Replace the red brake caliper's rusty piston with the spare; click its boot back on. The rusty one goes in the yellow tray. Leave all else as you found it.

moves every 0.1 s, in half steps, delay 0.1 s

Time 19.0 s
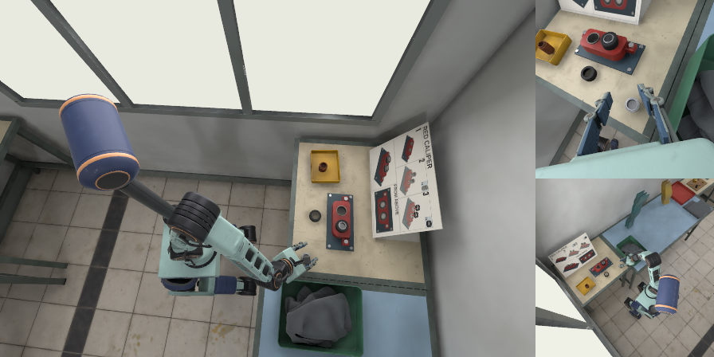C567 R526776284551579533553500416057e453647291

R501510497
hold
hold
R498520496
R497540493498502501500
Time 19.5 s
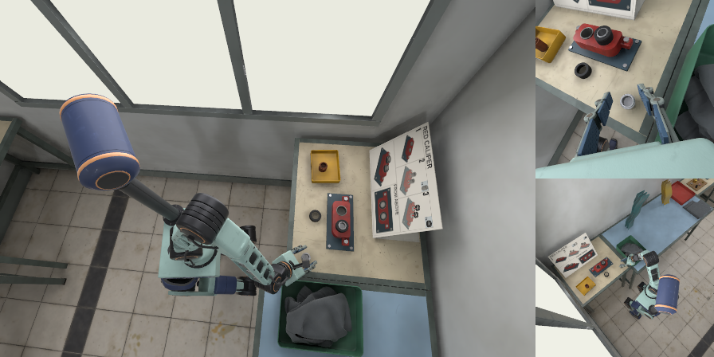C567 R526779282551580532553500415057e456648291

R498546494e551528506
R497540499
R498524501
hold
R500500500
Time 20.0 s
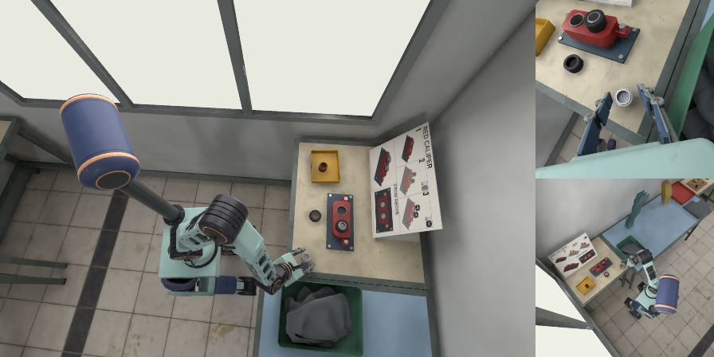C567 R525789281551580531552500415057e467654292

R500500500500500500468
hold
hold
hold
hold
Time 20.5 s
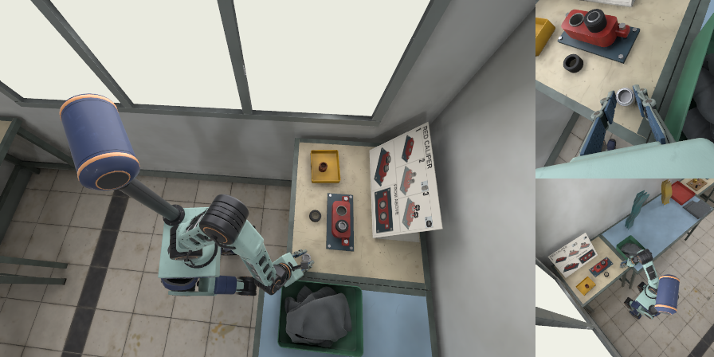C567 R525789281551580531552500415037e467654292

hold
hold
hold
R501480502
R502456506
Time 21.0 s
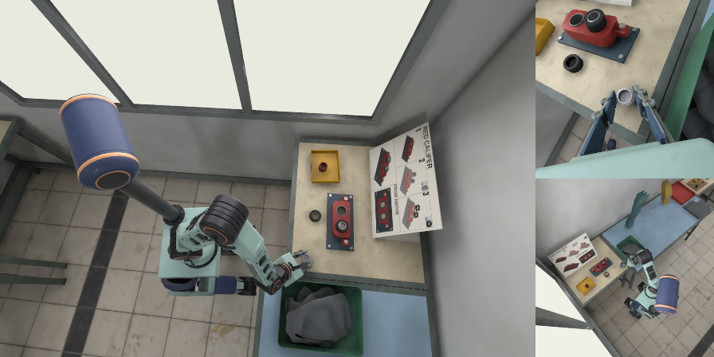C567 R525789281551580531552500415037e467654292

R508428514500498500500
R517410525500494500500
R534422544500490500500
R553442562500488500500
R564470577500484500500
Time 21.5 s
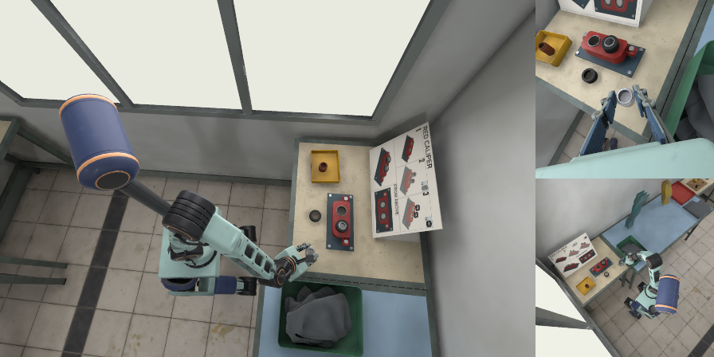C567 R529770287550580533555499417037e449645293

R570488581502482499500
R571498583502482499500
R573498582502482499500
R571498583501482497500
R570500581501482497500e550532539
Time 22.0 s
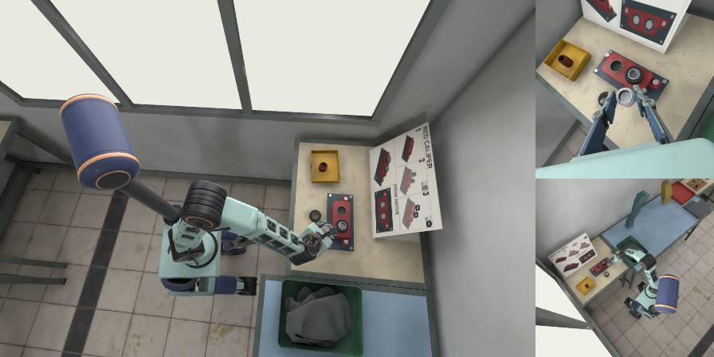C567 R546767307544581540567500426037e458649300

R567506580501482497500
R564512572499484498500
R544524546501490497500
R519534522
R504526505
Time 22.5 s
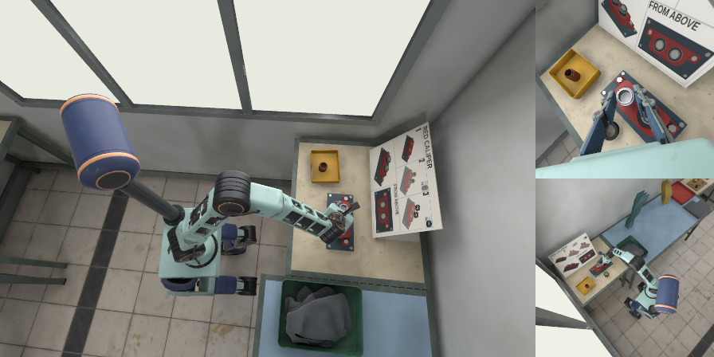C567 R565770329536581546579500438037e471659309

R500510500500500500500
hold
hold
R500500500
R501504497
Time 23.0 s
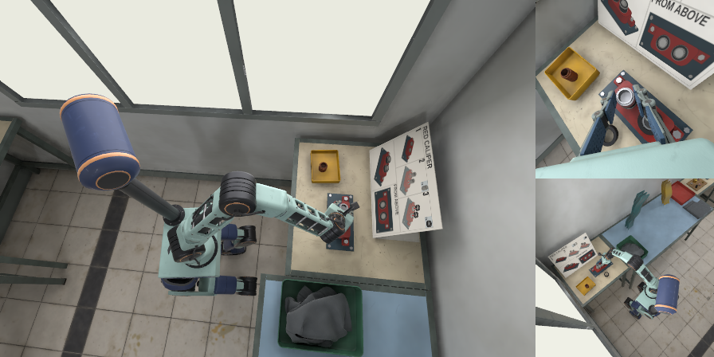C567 R566773330537580547579500439037e473661310

R501508497
R501510497
R499510498
R499512498
R500512500
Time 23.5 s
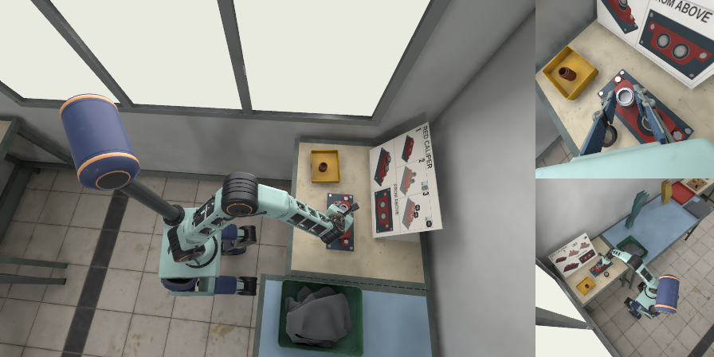C567 R566775330537580547579500439037e475662309

R500510500
R499508498
R500510500
R500512500
R500510500
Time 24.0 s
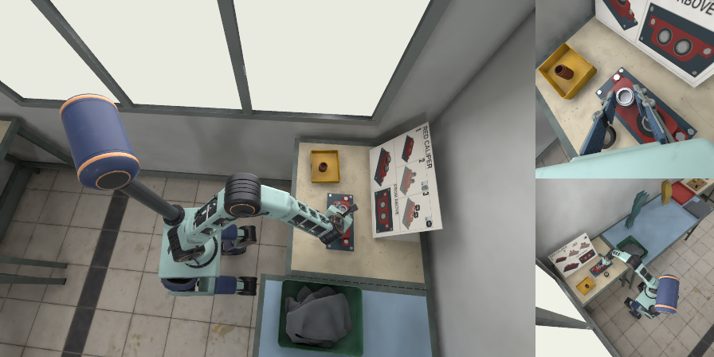C567 R566779330537580547579500439037e476663310

R500510500500500500521
hold
hold
R499508498
hold
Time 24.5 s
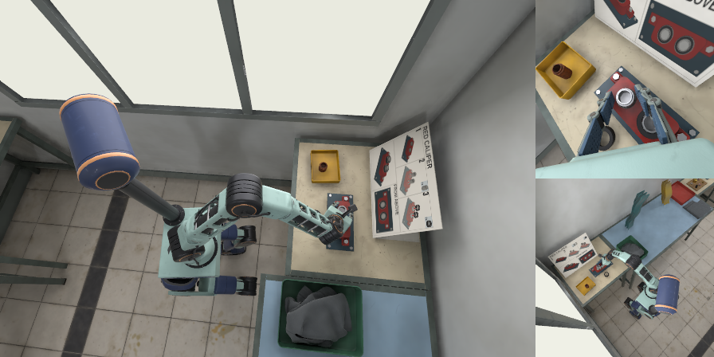C567 R566781330537580547579499439056e477664310

hold
hold
hold
R500484500
R496466500502500499512
R471454498503498497500
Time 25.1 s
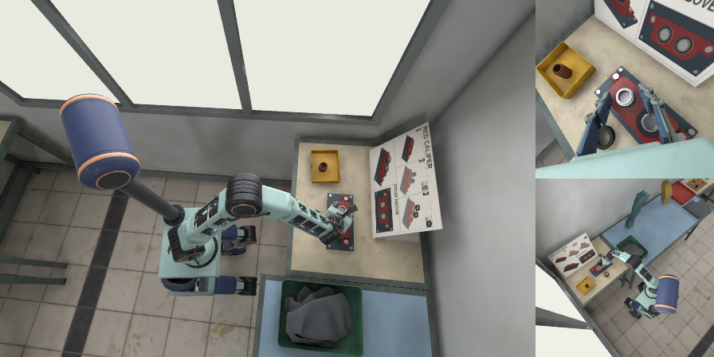C567 R566778329537580547579499439058e477663309

R441458495507494495500
R418476492510492493500
R404502489512490493500
R411532491513490494500
R427552493511492495500
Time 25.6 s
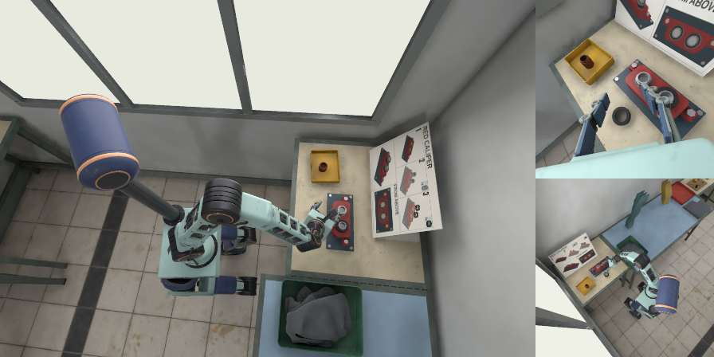C567 R546773327539574555582499443070e466654303

R457556492506494498500
R481546497e534524507
R496526502
R498512501
R500502500
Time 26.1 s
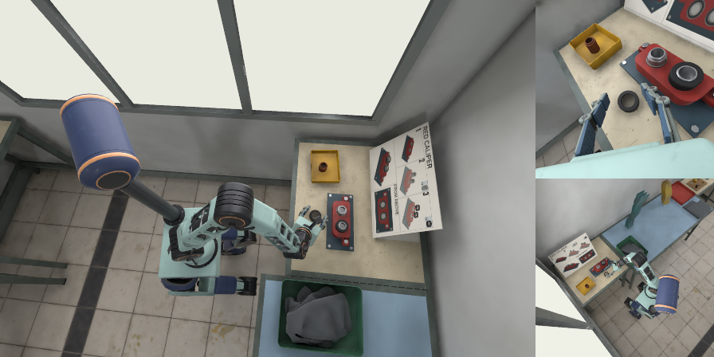C567 R538785326538571559585500447070e472658301

hold
hold
R502516499
R502532499
R502540499
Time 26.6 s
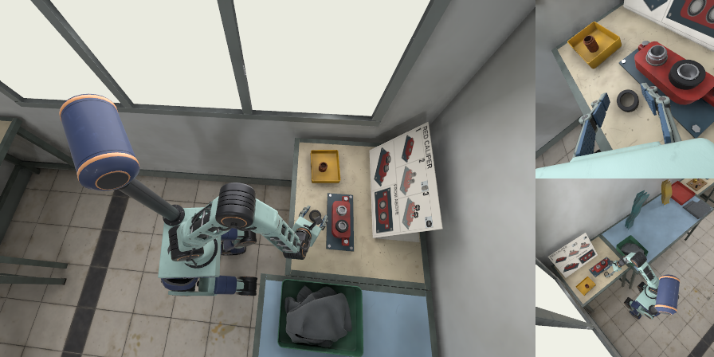C567 R538787326537572559585500447070e473659302

R501536497
R501520497
hold
R500500500
R500500500500502500474
hold
